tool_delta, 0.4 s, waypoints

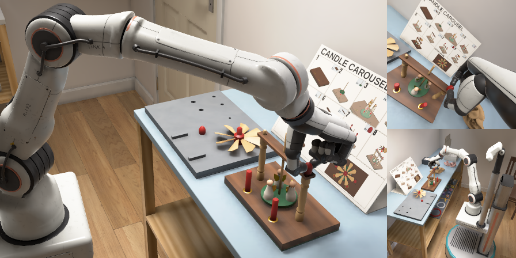R 255 621 829, 1 100 0, 86 -1 50, 4, tips 25 47 154, 26 81 156, 9 64 90, -14 61 80, -31 59 73. Base. Camera 1609, 0 53 85, 100 0 0

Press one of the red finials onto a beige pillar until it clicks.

R501498516501501499496t502523490i504480489m500500499r500500500l500500500 B500501500
